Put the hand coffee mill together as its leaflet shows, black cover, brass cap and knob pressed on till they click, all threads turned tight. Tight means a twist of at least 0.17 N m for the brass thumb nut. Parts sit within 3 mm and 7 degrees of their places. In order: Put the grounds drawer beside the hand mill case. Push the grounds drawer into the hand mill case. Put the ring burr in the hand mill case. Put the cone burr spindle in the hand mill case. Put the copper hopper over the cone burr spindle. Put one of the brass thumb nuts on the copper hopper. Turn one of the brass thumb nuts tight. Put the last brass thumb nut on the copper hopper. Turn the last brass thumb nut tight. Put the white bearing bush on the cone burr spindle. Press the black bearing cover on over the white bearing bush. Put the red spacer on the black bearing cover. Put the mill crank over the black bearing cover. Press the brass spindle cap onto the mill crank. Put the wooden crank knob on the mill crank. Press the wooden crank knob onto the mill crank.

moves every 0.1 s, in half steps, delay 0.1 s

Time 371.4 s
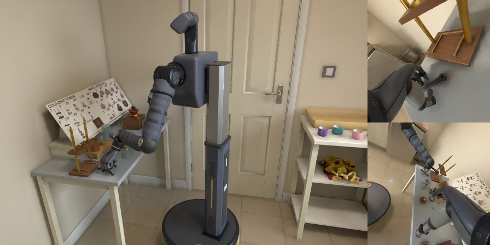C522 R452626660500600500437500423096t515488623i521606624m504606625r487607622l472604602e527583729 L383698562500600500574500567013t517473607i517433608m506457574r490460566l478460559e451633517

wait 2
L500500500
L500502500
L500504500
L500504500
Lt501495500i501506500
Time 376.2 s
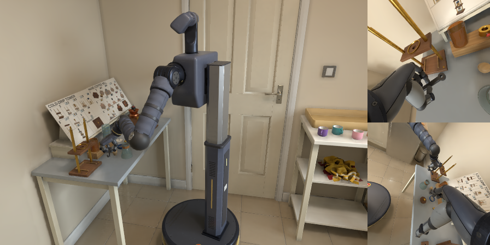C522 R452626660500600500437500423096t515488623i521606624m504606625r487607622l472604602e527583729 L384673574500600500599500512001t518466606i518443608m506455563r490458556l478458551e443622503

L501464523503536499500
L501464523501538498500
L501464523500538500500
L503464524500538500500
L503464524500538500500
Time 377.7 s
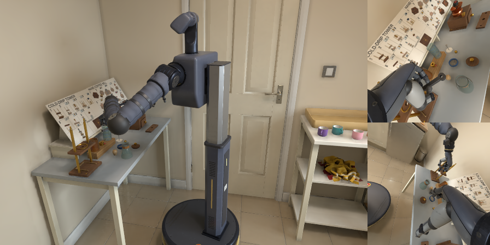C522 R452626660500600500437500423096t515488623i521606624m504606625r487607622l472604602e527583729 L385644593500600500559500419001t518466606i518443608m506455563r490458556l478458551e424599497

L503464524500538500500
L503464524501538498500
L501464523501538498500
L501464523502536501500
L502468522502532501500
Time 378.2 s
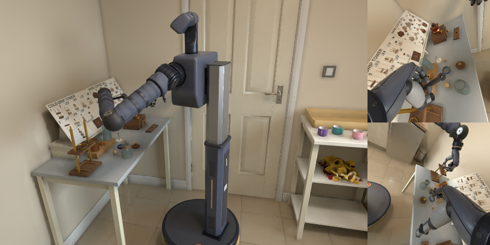C522 R452626660500600500437500423096t515488623i521606624m504606625r487607622l472604602e527583729 L386634600500600500526500404001t518466606i518443608m506455563r490458556l478458551e418597502

L502474517500526500500
L501486510500516500500
hold
hold
hold
B501500497
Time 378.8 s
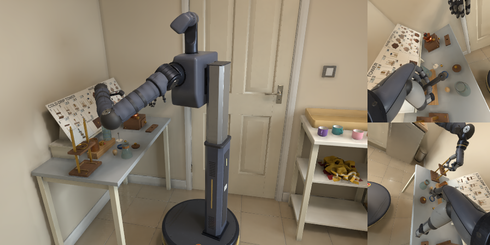C522 R452626660500600500437500423096t515488623i521606624m504606625r487607622l472604602e527583729 L386630603500600500510500401001t518466606i518443608m506455563r490458556l478458551e415597506

B505500489
B510500478
L498500504 B515500467
L497500505 B520499456
R500502504 L499500506t502485492i503516489r500499499 B525499446
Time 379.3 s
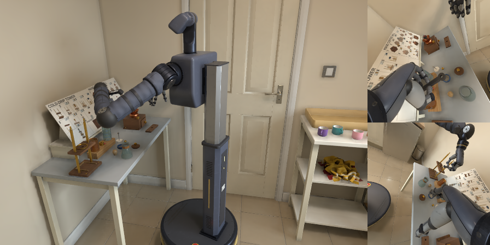C522 R453626663500600500433500426096t515488623i521606624m504606625r487607622l472604602e532583730 L384630610500600501506501400001t518466606i518443608m506455563r490458556l478458551e406597514

B528498439
B531498433
B533498428
R502500501 B534498425
B535497422
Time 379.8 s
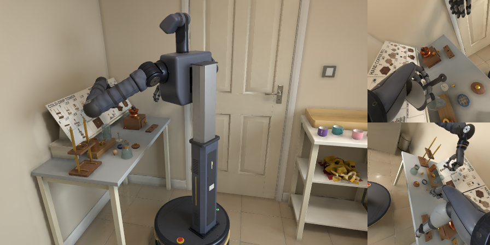C522 R459627688500600500417500445096t515488623i521606624m504606625r487607622l472604602e552583732 L380630653500600500481500402001t518466606i520444608m506455563r490457556l478458551e378598553

L502498501 B535497422
B534497425
B533498430
B530498436
B526498442
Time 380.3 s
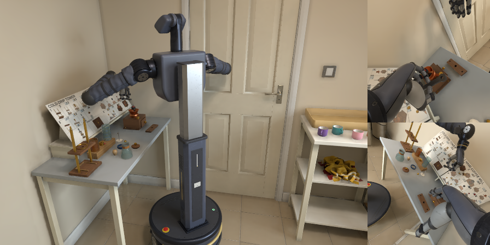C522 R475627712500600500404500471096t515488623i521606624m504606625r487607622l472604602e576583727 L388630702500600500453500412001t518466606i520444608m506455563r490457556l478458551e358598606

B522499450
B518499462
R499498497 L500498496 B514499471
B508499481
L497500496
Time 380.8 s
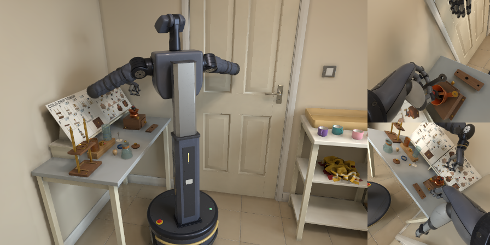C522 R487627724500600500401500488096t515488623i521606624m504606625r487607622l472604602e589583722 L400630729500600500439500421001t518466606i520444608m506455563r490457556l478458551e353598639

hold
L498496495
Lt503485493i502515489
hold
hold
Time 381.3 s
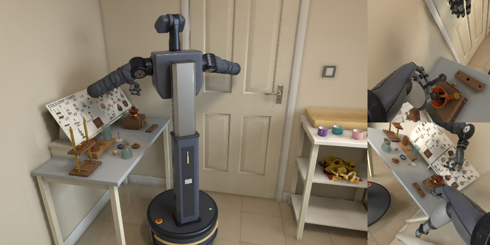C522 R487626724500600500401500489096t515488623i521606624m504606625r487607622l472604602e590583721 L400630730500600500438500422001t518466607i520444608m506455563r490457556l478458551e353597641

hold
hold
L498494504500510500500 B500500500
L498492512500522500500
L496500520500530500500
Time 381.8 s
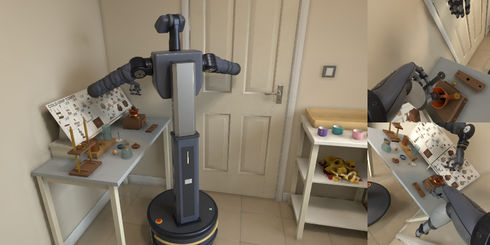C522 R487626724500600500401500489096t515488623i521606624m504606625r487607622l472604602e590583721 L400629730500600500435500424001t519466607i519444608m506455563r490457556l478458551e353597642

L493510521501534498500
L493514521501538498500
L493514521500538500500
L496516520500536500500
L495516522500536500500
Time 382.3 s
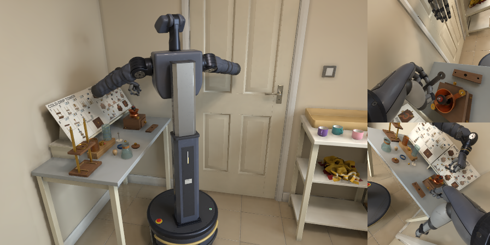C522 R487626724500600500401500489096t515488623i521606624m504606625r487607622l472604602e590583721 L399631735501600501416501445001t519466607i519444608m506455563r490457556l478458551e356600651

L493516521500538500500
L493518521500538500500
L493518521501536498500
L495518522501536498500
L495516522500538500500
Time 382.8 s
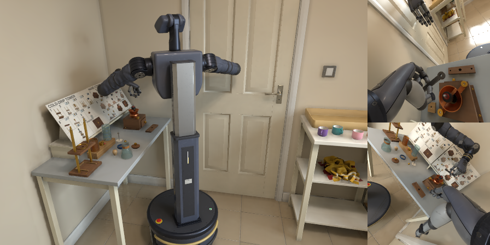C522 R487626724500600500401500489096t515488623i521606624m504606625r487607622l472604602e590583721 L397636741502600500403502478001t519466607i519444608m506455563r490457556l478458551e362601664

L495518522499538502500
L495520522500536500500
L494522520500536500500
L493526517500530500500
L496530512500522500500
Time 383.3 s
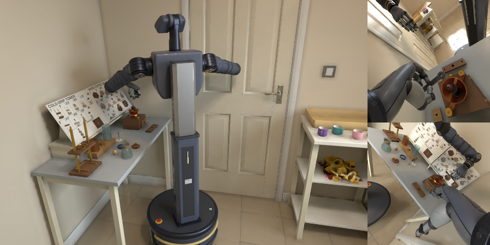C522 R487627724500600500401500489096t515488623i521606624m504606625r487607622l472604602e590583721 L395642748503600499401503516001t519466607i519444608m506455563r490457556l478458551e370599678

L499520506
hold
hold
hold
hold
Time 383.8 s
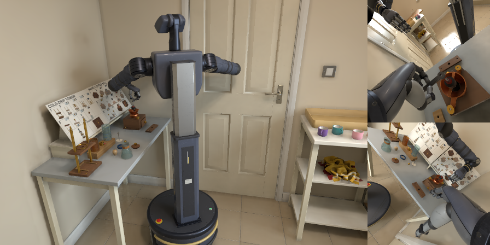C522 R487626724500600500401500489096t515488623i521606624m504606625r487607622l472604602e590583721 L395647750503600499403503526001t519466607i519444608m506455563r490457556l478458551e374598683

hold
hold
L496506498504500505500
L495514497509500509500
L495518497
L496514498504498502500
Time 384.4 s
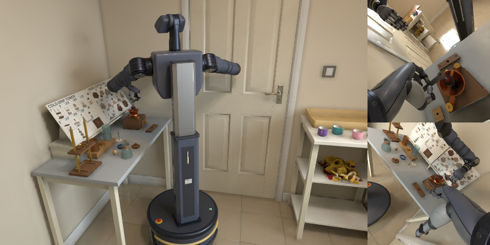C522 R487626724500600500401500489096t515488623i521606624m504606625r487607622l472604602e590583721 L394649749499600502403498526001t519466607i519444608m506455563r490457556l478458551e373599681

L500508500
hold
L500500500
hold
Lt501485492
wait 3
L501500498501500498500
L501502498
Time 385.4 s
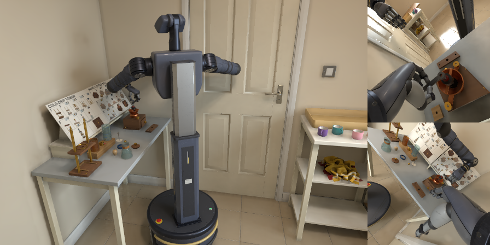C522 R487626724500600500401500489096t515488623i521606624m504606625r487607622l472604602e590583721 L393650749499600503403498525001t519466607i519444608m506455563r490457556l478458551e373600680

L500506500
L500508500
L500510500
L500508500
L500508500
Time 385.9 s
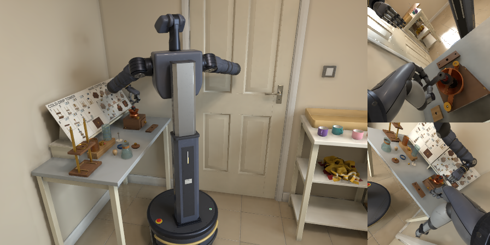C522 R487626724500600500401500489096t515488623i521606624m504606625r487607622l472604602e590583721 L394652749499600504403499525001t519466607i519444608m506455563r490457556l478458551e373601680

L500508500
L500510500
L500510500
L500510500
L500506500
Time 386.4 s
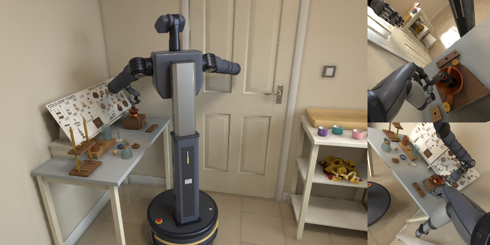C522 R487626724500600500401500489096t515488623i521606624m504606625r487607622l472604602e590583721 L394655749500600504403499525001t519466607i519444608m506455563r490457556l478458551e374602680

hold
hold
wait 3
L504500497500510500500
L506500497500518500500
L505500498500514500500
